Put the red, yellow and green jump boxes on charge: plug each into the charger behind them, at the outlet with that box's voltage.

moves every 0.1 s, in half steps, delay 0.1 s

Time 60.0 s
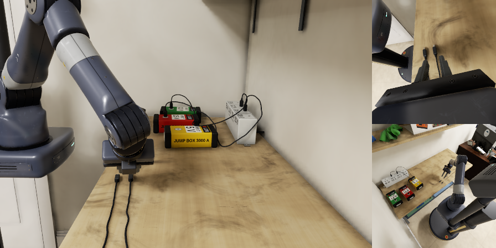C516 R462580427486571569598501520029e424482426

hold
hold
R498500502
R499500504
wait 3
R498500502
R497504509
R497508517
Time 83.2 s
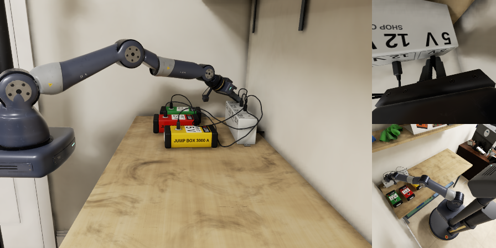C516 R556565588571555544448500585012e444513518

hold
R496498499
R498502498
hold
hold
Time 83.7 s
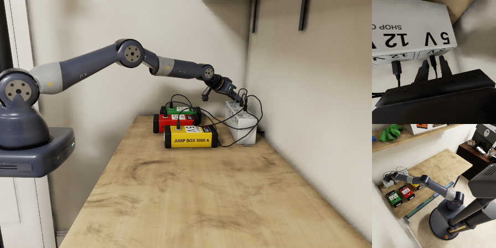C516 R555565588571555544448500585029e444512518

hold
R493492493
R484486488
R473476482
R462466476
R448452468
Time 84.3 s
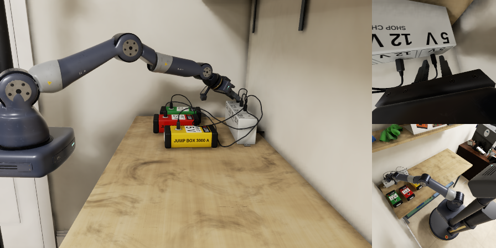C516 R552563586571555544448500585029e442506517

R437442464500498500540
R435436462500498500540
R439434461500500500539
R448440468
R462456476
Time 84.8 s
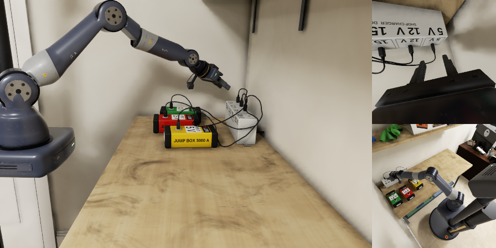C516 R537548576571555544447500585049e430481510

R473470484
R482480489
R491490493
hold
hold
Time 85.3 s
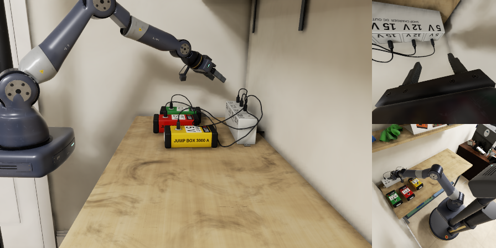C516 R530540572571555544447500585070e424473506

hold
hold
hold
hold
hold
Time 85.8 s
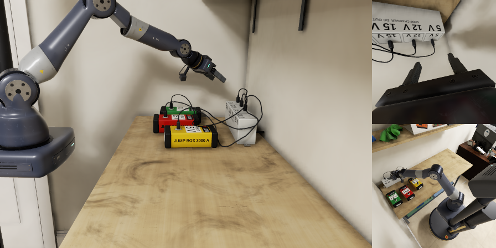C516 R530541572571555544447500585070e424473506

hold
hold
hold
hold
hold
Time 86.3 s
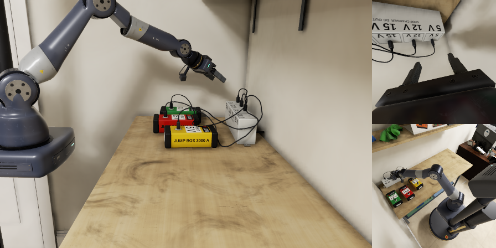C516 R531541572571555544447500585070e424473506

done
